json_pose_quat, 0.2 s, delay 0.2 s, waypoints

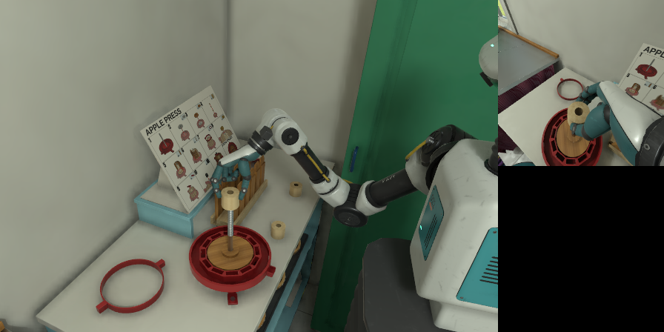R 501 -220 1126, -4 47 -88, 100 8 0, 40, tips 15 18 124, 24 73 125, 6 72 125, -10 40 63, -20 37 57. Base. Camera 282 537 1727, 18 -82 -55, -97 -24 3
{"arm": {"position": [0.501, -0.220, 1.126], "rotation": [0.180, -0.656, -0.714, -0.164], "gripper": 0.040, "thumb": [0.015, 0.018, 0.124], "index": [0.024, 0.073, 0.125], "middle": [0.006, 0.072, 0.125], "ring": [-0.010, 0.040, 0.063], "little": [-0.020, 0.037, 0.057]}, "base": [0.000, 0.000, 0.000]}

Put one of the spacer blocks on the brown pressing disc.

{"arm": {"position": [0.500, -0.220, 1.117], "gripper": 0.025, "thumb": [0.016, 0.035, 0.121], "index": [0.023, 0.065, 0.124], "middle": [0.006, 0.065, 0.123]}}
